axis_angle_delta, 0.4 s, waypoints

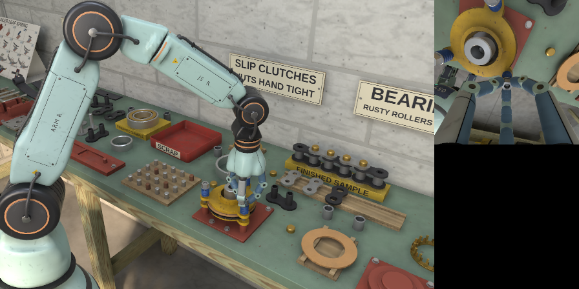R 335 -286 112, 0 0 -100, -15 -99 0, 12, tips 0 -14 146, 12 8 146, -12 6 146. Base. Camera -337 -685 707, 71 51 -49, 59 -81 0

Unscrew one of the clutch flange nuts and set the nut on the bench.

position: 0.0 0.0 0.1; rotation: 0.01 0.01 1.00 51.6; gripper: 0.0; thumb: 0.0 1.2 -0.6; index: -1.5 -1.2 -1.0; middle: 1.6 -0.8 -0.9
base: 0.0 0.0 0.0
